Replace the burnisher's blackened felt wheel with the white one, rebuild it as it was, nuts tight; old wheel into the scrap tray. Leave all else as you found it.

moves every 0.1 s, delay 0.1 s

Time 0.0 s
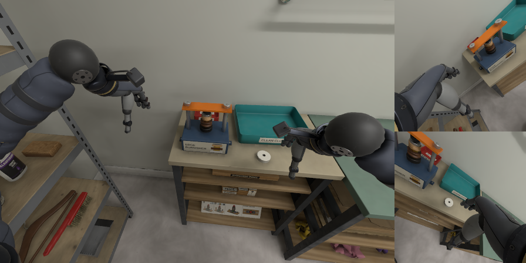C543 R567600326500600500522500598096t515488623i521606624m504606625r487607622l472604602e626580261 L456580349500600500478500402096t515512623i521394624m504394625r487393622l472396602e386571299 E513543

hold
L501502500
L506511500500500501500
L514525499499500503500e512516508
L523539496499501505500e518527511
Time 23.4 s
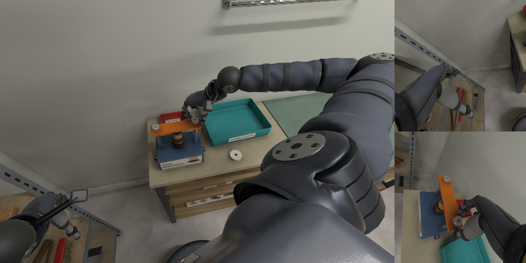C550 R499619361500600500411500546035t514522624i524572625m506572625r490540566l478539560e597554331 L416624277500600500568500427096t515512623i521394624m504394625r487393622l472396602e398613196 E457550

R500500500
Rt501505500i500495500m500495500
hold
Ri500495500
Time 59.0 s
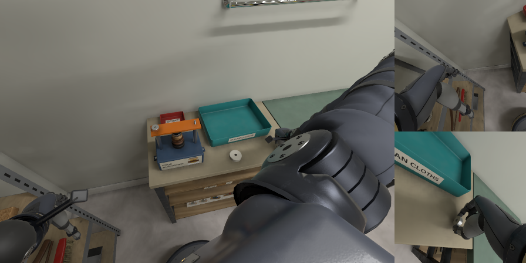C551 R597668366514599499504500600012t515527625i515564625m507544568r490540560l479540554e603544323 L416624277500600500568500427096t515512623i521394624m504394625r487393622l472396602e398613196 E457550

R503498502501500513500m500500497r500501497l500501498
R504500501501500516500
R505500500501500518500m500500497r500501498l500501498
R504500500501500518500
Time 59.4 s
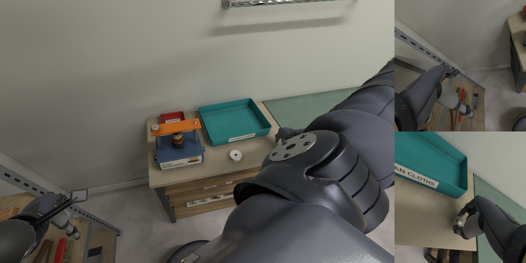C550 R598668366495600500503500600012t515527625i515564625m507544565r490541557l478541552e604544321 L416624277500600500568500427096t515512623i521394624m504394625r487393622l472396602e398613196 E457550

R504501500501501518500
R504501501501501520500m500501499r500501499l500501499
R503501501501500522500
R503502500500500523500
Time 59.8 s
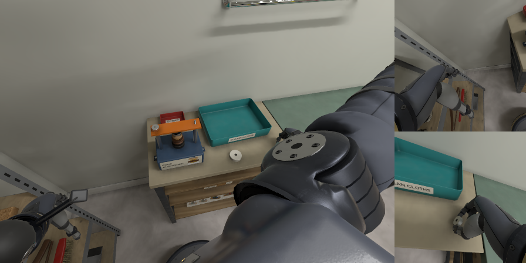C550 R599668367462593503504499600012t515527625i515564625m507545563r490542556l478542551e604550323 L416624277500600500568500427096t515512623i521394624m504394625r487393622l472396602e398613196 E457550

R503502500500500523500
R503502501501500523500
R503502501501500521500e488543508
R502502500501500517500
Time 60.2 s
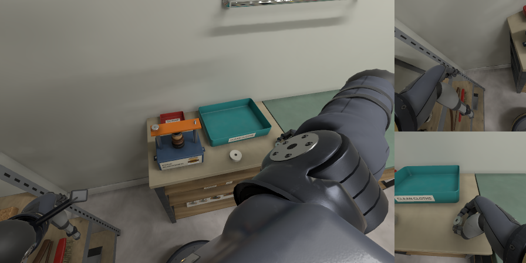C551 R599668367435576502503500600012t515527625i515564625m507545563r490542556l478542551e597565329 L416624277500600500568500427096t515512623i521394624m504394625r487393622l472396602e398613195 E457550

R503501498500501513500
R501501498500501507500
R500499500
hold
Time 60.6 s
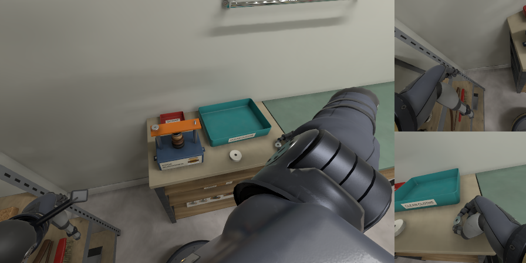C550 R599669367426567503504500600012t515527625i515564625m507545563r490542556l478542551e596573328 L416624277500600500568500427096t515512623i521394624m504394625r487393622l472396602e398613196 E457550

hold
hold
R500502500
R500504500
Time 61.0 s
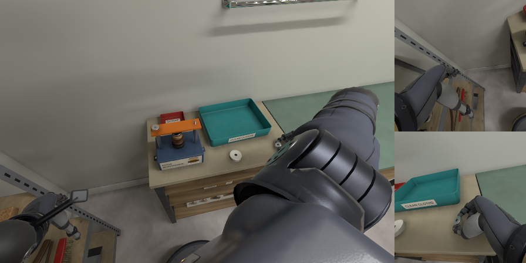C550 R600669367426567503504500600012t515527625i515564625m507545563r490542556l478542551e596574328 L416624277500600500568500427096t515512623i521394624m504394625r487393622l472396602e398613196 E457550

R500504500
R500503500
R501502500
R502500499
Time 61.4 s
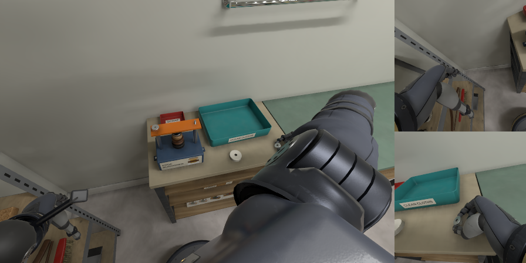C550 R600670367426567503504500600012t515527625i515564625m507545563r490542556l478542551e596576328 L416624277500600500568500427096t515512623i521394624m504394625r487393622l472396602e398613195 E457550

R502500499
R502501500
R502501500
R502501500
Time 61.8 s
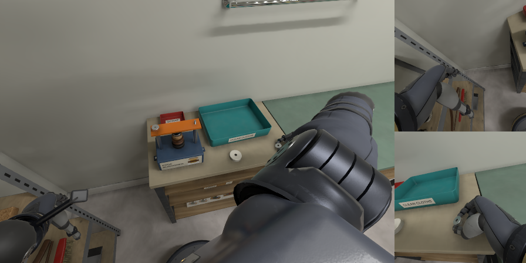C550 R601670367426567503504500600012t515527625i515563625m507545563r490542556l478542551e596576328 L416624277500600500568500427096t515512623i521394624m504394625r487393622l472396602e398613196 E457550

R502501500
R502502500
hold
hold
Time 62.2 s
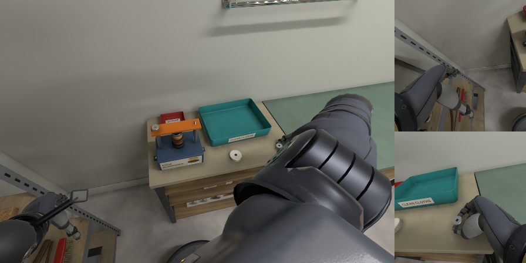C550 R602671367426567503504500600012t516527625i515563625m507545563r490542556l478542551e596578327 L416624277500600500568500427096t515512623i521394624m504394625r487393622l472396602e398613196 E457550

hold
Rt500506499i501494499
Rt499500500i500499500
R500500500t500498500i500501500
Rt500497500i500503500
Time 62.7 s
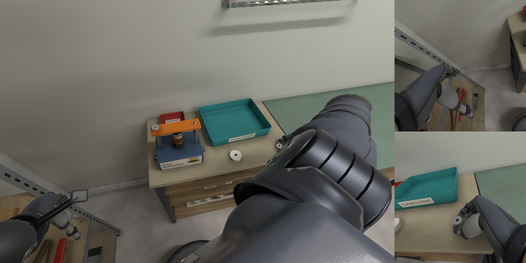C550 R602671367426567503504500600015t515525625i515565626m507545563r490542556l478542551e596578327 L416624277500600500568500427096t515512623i521394624m504394625r488393622l472396602e398613196 E457550

Rt500497500i500504500
Rt500493500i500509500m500500502r500499502l500499501
Rt500494500i500509500m500499507r500497503l501497503
Rt500496500m500498507r500498506l500499504
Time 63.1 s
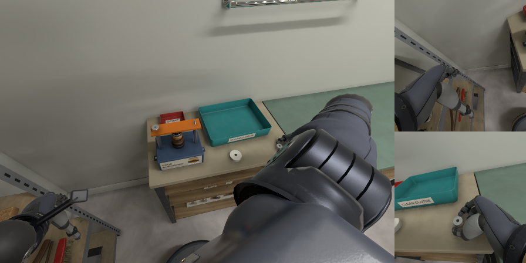C550 R601671367426567503504500600022t515520625i515571626m507545564r490542557l478541551e596577327 L416624277500600500568500427096t515512623i521394624m504394625r487393622l472396602e398613196 E457550

Rm500499508r500499504l501499503
Rr500500503l501500506
Rm499500504r500500502
Rr500500502
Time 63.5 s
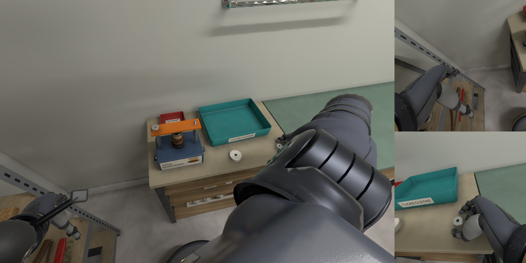C550 R601671367426567503504500600027t515518625i515576626m507543573r490540562l479539558e596577327 L416624277500600500568500427096t515512623i521394624m504394625r487393622l472396602e398613196 E457550

Rr500500502
Rr500500502
Rr500500502
Rr500500502
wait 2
R499491500
R499481500500499498500
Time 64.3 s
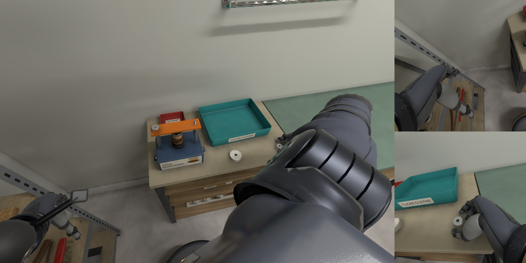C550 R601671367426567503504500600026t515518625i515576626m506543574r490540566l479539559e596576327 L416624277500600500568500427096t515512623i521394624m504394625r487393622l472396602e398613196 E457550

R497474501500498490500
R492471501500497481500
R489470500500496476500
R487471500500496474500
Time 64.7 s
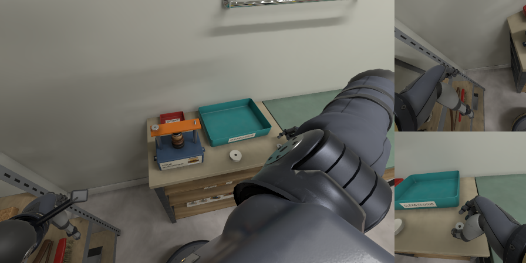C551 R600660367441580501501499600026t515518625i515576626m506543574r490540566l479539559e602549324 L416624277500600500568500427096t515512623i521394624m504394625r487393622l472396602e398613195 E457550

R488474500500496476500
R489477500500496480500
R491482500499497486500
R494487500499499493500
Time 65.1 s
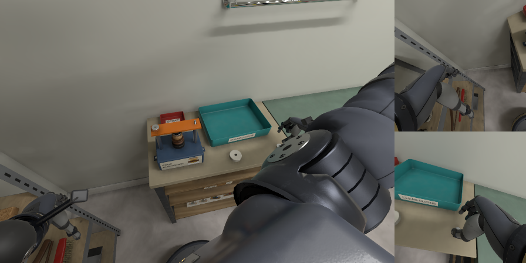C550 R596649368470595499495499600026t515518625i515576626m506543574r490540566l479539559e605531315 L416624277500600500568500427096t515512623i521394624m504394625r487393622l472396602e398613196 E457550

R497494500
R499499500500500500500
R500500500
hold
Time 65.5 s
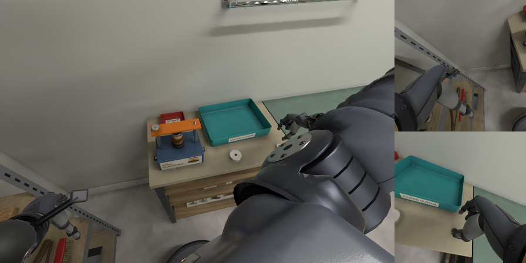C551 R594647368474597499495500600026t515518625i515576626m506543574r490540566l479539559e605529314 L416624277500600500568500427096t515512623i521394624m504394625r487393622l472396602e398613195 E457550

hold
R497500500
R490502500499499501500
R480503501497498502500e502504499
R470503501496498502500e505505495
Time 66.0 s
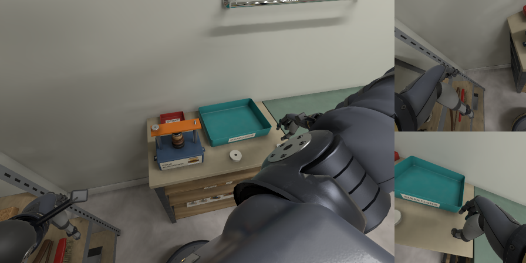C550 R591647368473596497494501600026t515518625i515576626m506543574r490540566l479539559e605530314 L416624277500600500568500427096t515512623i521394624m504394625r487393622l472396602e398613196 E457550

R461501502495497502500e506507494
R452497502494496503500e505508496
R446493501494494502500e506510495
R442487501495492501500e507512494
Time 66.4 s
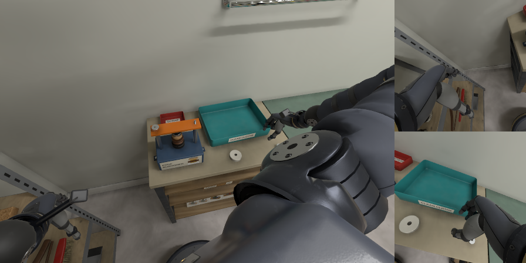C550 R573647368470595488489509599026t515518625i515576626m506543574r490540566l479539559e608533312 L416624277500600500568500427096t515512623i521394624m504394625r487393622l472396602e398613196 E457550

R441480500497491500500e507513494
R443474498498490499500e507514494
R448468498499490497500e505515497
R454462497501490495500e505515497
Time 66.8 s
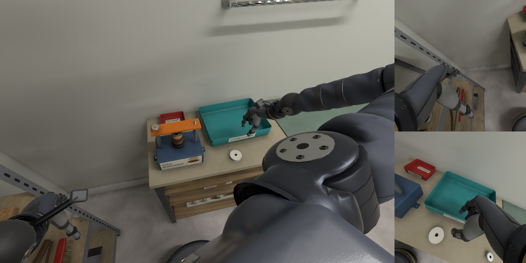C550 R548637368473594480475514596026t515518625i515576626m506543574r490540566l479539559e611539309 L416624277500600500568500427096t515512623i521394624m504394625r487393622l472396602e398613196 E457550

R462459497504491493500e504514498
R470458497506492492500e504514498
R477459496507494492500e503514499
R484461496508496492500e503513499
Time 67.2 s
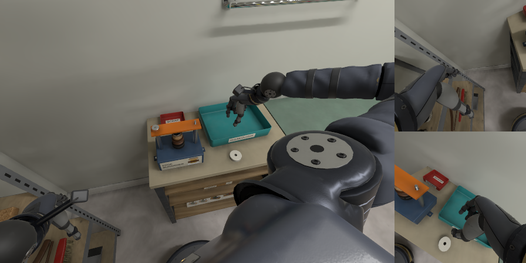C550 R533620366486598484464510593026t515518625i515576626m506543574r490540566l479539559e612546309 L416624277500600500568500427096t515512623i521394624m504394625r487393622l472396602e398613195 E457550

R491464497508497493500e500510500
R495468498508498494500e500508500
R498475497507499495500e501508499
R499481498505500496500e500505501
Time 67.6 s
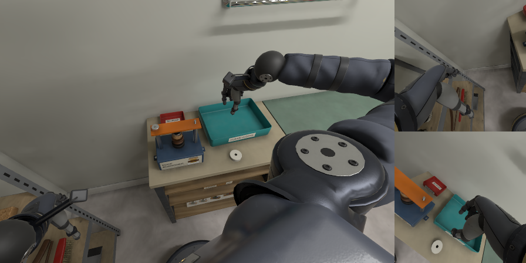C550 R529604366497600496461502592026t515518625i515576626m506543574r490540566l479539559e613549308 L416624277500600500568500427096t515512623i521394624m504394625r487393622l472396602e398613196 E457550

R500489499e499503502
R500495500501500499500e501502500
R500499500
hold
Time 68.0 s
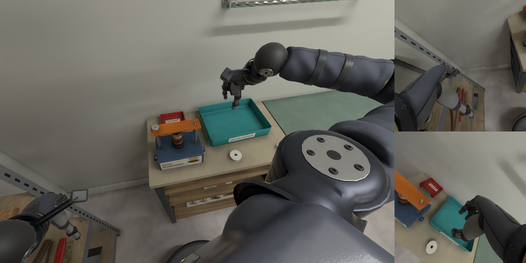C550 R529600365500600500461500592026t515518625i515576626m506543574r490540566l479539559e613551309 L416624277500600500568500427096t515512623i521394624m504394625r487393622l472396602e398613196 E457550

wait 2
Rt500496501i501506501m500500507
Rt500486501i501516501m499506525
Rt500476500i504522500m499530545
Rt500475498i507523498m499552543
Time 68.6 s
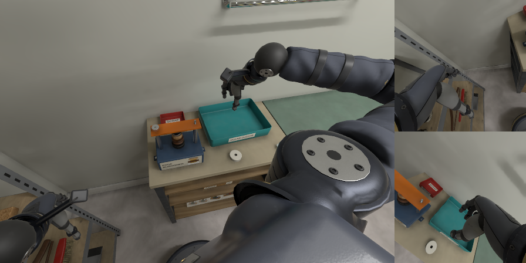C550 R529600365500600500461500592040t515510626i516587627m505544590r490540566l479539559e613551309 L416624277500600500568500427096t515512623i521394624m504394625r487393622l472396602e398613196 E457550

Rt500482497m501553525
Rt500492498i505508498m501538507
Rm501518500
Ri501501500
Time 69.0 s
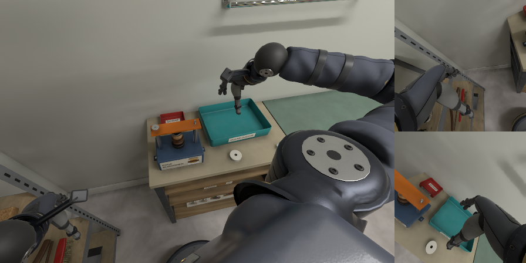C550 R529600365500600500461500592096t515488623i524606624m506604626r490540566l479539559e613551309 L416624277500600500568500427096t515512623i521394624m504394625r487393622l472396602e398613196 E457550

R497500499t500506501i500492501m500492500
R490501498t500511501i500485501m500488500
R480502496500501500500t500513501i500488501m500488500
R466503494500503500500t500513500m500488500
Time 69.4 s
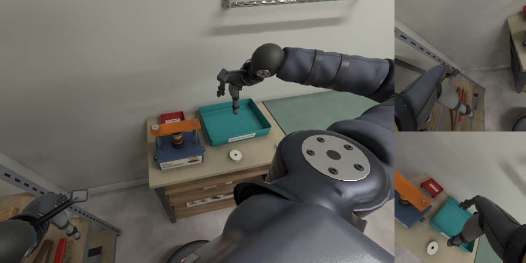C550 R525600364500600500462500592080t515498624i524592627m506595625r490540566l479539559e610551313 L416624277500600500568500427096t515512623i521394624m504394625r487393622l472396602e398613196 E457550

R456505492500505500500t500512500i500493499m500488500
R451506492500506500500t500513500i500491499m500488500
R450506491500507500500t500513500i500490500m500488500
R449506490500508500500t500511500i500489500m501490500
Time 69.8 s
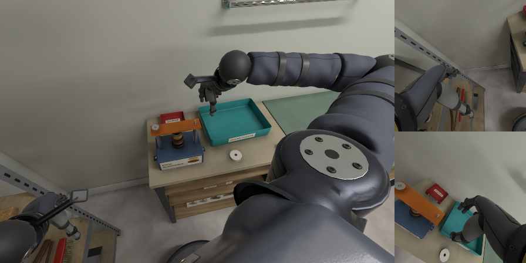C551 R505603361500600500470500595053t515513624i524583625m506580625r490540566l479539559e594555333 L416624277500600500568500427096t515512623i521394624m504394625r487393622l472396602e398613196 E457550

R450507490500508500500t500503500i500490500m501495500
R450508490500508500500t500502500i500495500m500496500e436511535
R450509491500508500500t500499500m500499500e434509528
R449510491501507500500t501517497i499492499m499491498r500500499l500500499e436510522
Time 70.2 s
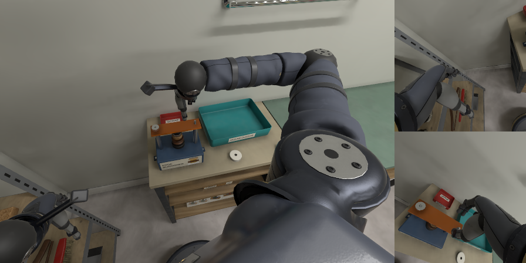C551 R483607356500600500482500598041t515518624i524575626m506574625r490540566l479539559e566561349 L416624277500600500568500427096t515512623i521394624m504394625r487393622l472396602e398613195 E457550

R452512490501506500500t500503500i500498500m500499500r499500500l500499500e440510515
R458513491500505500500m500501500
R466516493500503500500r500500501l500500501
R480519496
